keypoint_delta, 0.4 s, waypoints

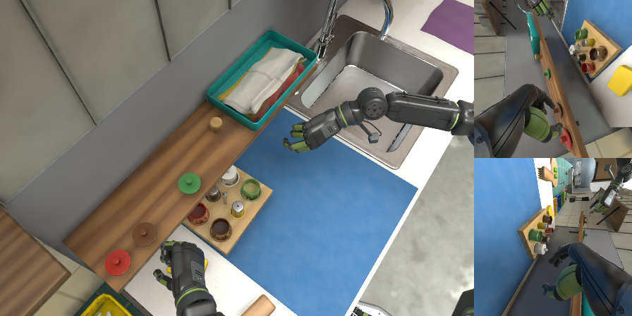R 162 862 541, -61 66 44, -58 0 -81, 43, tips 15 18 125, 24 75 125, 6 76 125, -10 40 66, -21 39 60. L -146 749 169, -75 61 25, -32 0 -95, 20, tips 15 -23 124, 15 -71 125, 7 -43 74, -10 -40 66, -22 -40 59. Base. Camera 1038, 0 88 48, 100 0 0

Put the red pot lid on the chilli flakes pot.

R500501500502500504497499497t500500500i500500500m500500500r500500499l500500500 L422504495500501497503501505t500500500m500500500r500500500l500500500 B500500500
